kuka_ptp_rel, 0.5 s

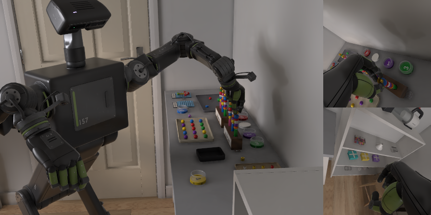R joints 80 80 -55 132 81 -82 43, 390 -284 239, 0 1 -100, 99 16 0, 13, tips 17 27 106, 18 67 107, 7 44 74, -10 40 66, -21 39 60. L joints 31 104 -34 122 68 -103 123, 289 537 162, -1 0 -100, 18 -98 -1, 9, tips 15 -34 124, 24 -59 125, 6 -57 126, -10 -40 66, -21 -40 59. Torso joints 373. Base. Camera 1013 -620 660, -66 67 -34, 72 69 -4

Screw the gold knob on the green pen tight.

R: PTP_REL {A1 0.01, A2 -0.09, A3 -0.02, A4 -0.04, A5 -0.04, A6 -0.05, A7 0.03}
R: GRIP(13.1)
L: PTP_REL {A1 7.75, A2 16.03, A3 -16.31, A4 6.74, A5 -3.95, A6 34.83, A7 -28.72}
L: GRIP(0.0)
L: SET_thumb({thumb_x 1.7, thumb_y -11.4, thumb_z -4.2})
L: SET_index({index_x -0.7, index_y 3.8, index_z -1.5})
L: SET_middle({middle_x 0.0, middle_y 4.0, middle_z -2.2})
L: SET_ring({ring_x 0.0, ring_y -0.1, ring_z -2.9})
L: SET_little({little_x 0.4, little_y 0.0, little_z -1.4})
